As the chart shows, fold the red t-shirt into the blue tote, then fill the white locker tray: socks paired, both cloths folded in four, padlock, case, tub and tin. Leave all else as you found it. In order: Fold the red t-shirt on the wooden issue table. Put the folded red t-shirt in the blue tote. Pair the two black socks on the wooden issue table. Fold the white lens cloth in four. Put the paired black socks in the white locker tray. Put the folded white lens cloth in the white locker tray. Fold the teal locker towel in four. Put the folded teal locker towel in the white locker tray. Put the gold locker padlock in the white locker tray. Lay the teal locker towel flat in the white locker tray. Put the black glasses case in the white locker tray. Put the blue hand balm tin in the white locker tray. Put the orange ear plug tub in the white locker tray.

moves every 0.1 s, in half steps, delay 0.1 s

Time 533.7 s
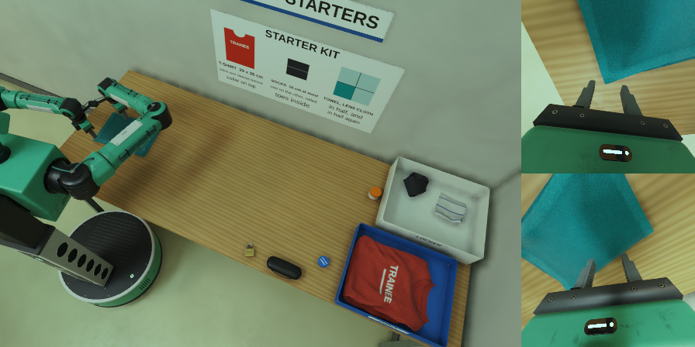C561 R330854528501600503431499572050e401779468 L295856499501600506572503431048e202804510

R447512524497468501500 L504508502496470500504
R447514524497468501500 L504508502496470498500
R449514525500468500500 L504508502496470498500
R450512523500468500500 L504508502496472500500
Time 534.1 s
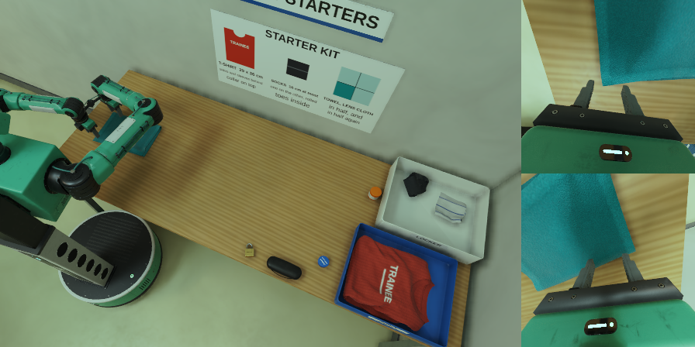C561 R319857533501600501415500553053e390781474 L295858500501600503586501449052e203807509

R450512521498468499500 L504508502497472501500
R461510517498474499500 L503506499497478501500
R475506511500484500500 L503504499497486501500
R489500504501492503500 L501500498500492500500
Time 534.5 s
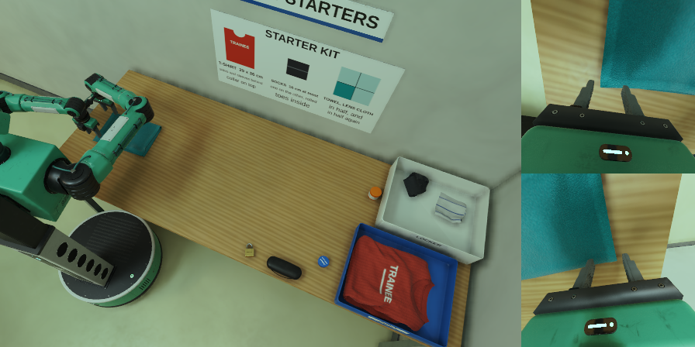C561 R310859538501600500406501535053e379784479 L296859501500600500594500465052e203810508

Le499494502
R501498498 L501498498
hold
hold
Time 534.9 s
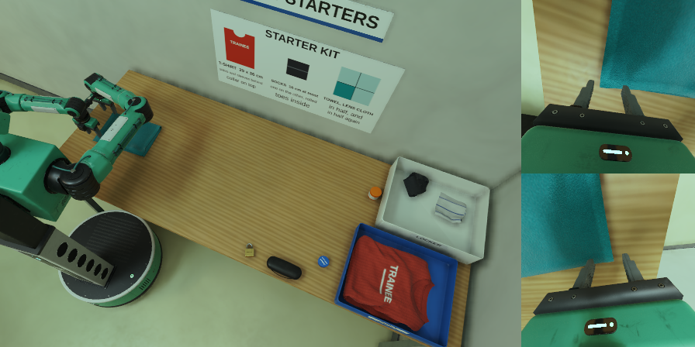C561 R309860539500600500406500533053e378784479 L296860501500600500594500467052e203809508

hold
L502498496
hold
L502498496
hold
